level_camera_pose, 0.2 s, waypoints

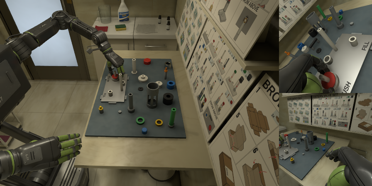R -254 492 319, 0 76 65, 97 -16 18, 96, tips 15 -12 123, 21 106 124, 4 106 125, -13 107 122, -28 104 102. L -139 625 848, -1 100 -2, -84 0 54, 35, tips 15 -20 124, 23 -70 125, 7 -70 125, -10 -43 56, -22 -42 51. Base. Camera 674, 0 67 74, 100 0 0
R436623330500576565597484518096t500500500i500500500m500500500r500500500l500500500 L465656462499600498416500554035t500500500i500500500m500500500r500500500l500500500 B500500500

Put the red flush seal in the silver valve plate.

L465656462498600498416499554034t500501500i500499500m500499500r500501500
